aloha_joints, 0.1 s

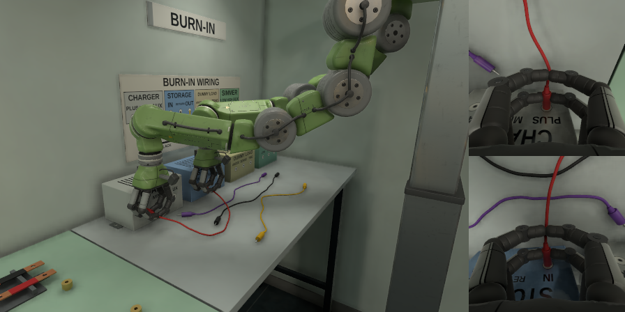R joints -45 41 13 34 146 105 104, 487 204 39, 1 0 -100, 4 100 0, 0, tips 19 -8 131, 18 5 131, -18 11 129, -18 -12 129. L joints 30 3 45 50 139 120 19, 484 432 40, 1 0 -100, 0 100 0, 0, tips 18 7 130, 18 -4 131, -18 -11 129, -18 11 129. Torso joints 804. Base. Camera -92 898 397, 55 -80 -25, -82 -57 1
[0.524, 0.050, 0.787, 0.872, 2.426, 2.102, 0.332, 0.00, 0.018, 0.007, 0.130, 0.018, -0.004, 0.131, -0.018, -0.011, 0.129, -0.018, 0.011, 0.129, -0.779, 0.710, 0.221, 0.593, 2.557, 1.840, 1.812, 0.00, 0.019, -0.008, 0.131, 0.018, 0.005, 0.131, -0.018, 0.011, 0.129, -0.018, -0.012, 0.129, 0.804, 0.000, 0.000, 0.000]

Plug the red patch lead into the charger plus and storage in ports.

[0.510, 0.116, 0.744, 0.830, 2.439, 2.078, 0.360, 0.00, 0.018, -0.007, 0.119, 0.018, 0.020, 0.112, -0.018, 0.011, 0.114, -0.018, -0.010, 0.115, -0.762, 0.802, 0.149, 0.525, 2.589, 1.775, 1.824, 0.00, 0.018, 0.007, 0.120, 0.018, -0.018, 0.113, -0.018, -0.010, 0.114, -0.018, 0.010, 0.115, 0.803, 0.000, 0.000, 0.001]
